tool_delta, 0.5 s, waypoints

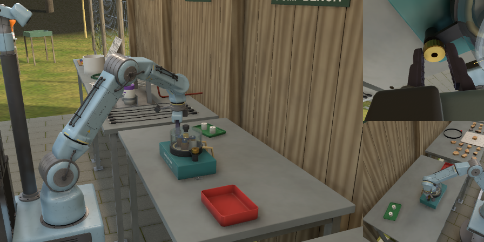R -23 556 1535, 0 100 0, -5 0 -100, 29. Base. Camera 671, 0 32 95, 100 1 0

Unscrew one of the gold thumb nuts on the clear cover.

R487509501499500372492
